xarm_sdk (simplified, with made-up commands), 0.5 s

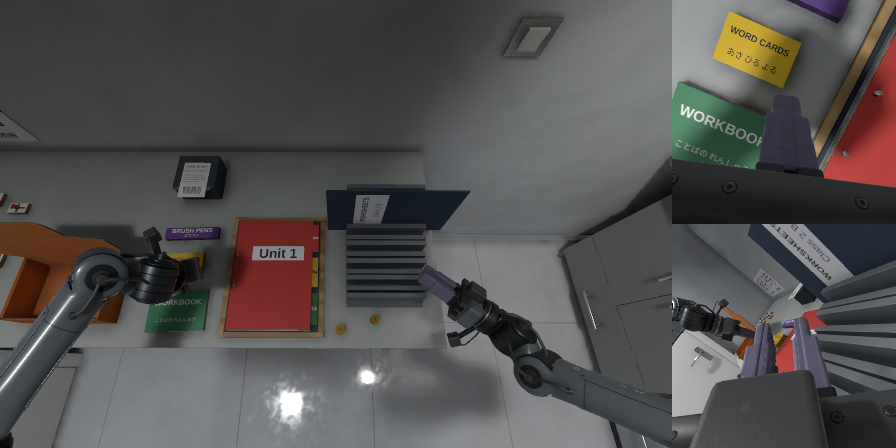R 399 -198 169, 57 81 11, 68 -40 -62, 19. L 430 353 105, 35 16 -92, 26 -96 -7, 0. Base. Head 0 66. Camera 220 0 844, 41 0 -91, 0 -100 0
right.set_servo_cartesian([399.0, -198.0, 169.3, -80.3, -50.9, -42.8])
right.set_gripper_position(169)
left.set_servo_cartesian([430.4, 353.0, 105.3, -175.6, -22.4, 13.6])
left.set_gripper_position(0)
base.move(0.0, 0.0, 0.0)
head.move(0.1, 65.8)

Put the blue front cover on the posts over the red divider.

right.set_servo_cartesian([448.5, -273.6, 209.4, -86.6, -67.2, -24.0])
left.set_servo_cartesian([430.6, 353.4, 105.6, -175.6, -22.4, 13.6])
left.set_gripper_position(1)
base.move(0.1, 0.0, 0.0)
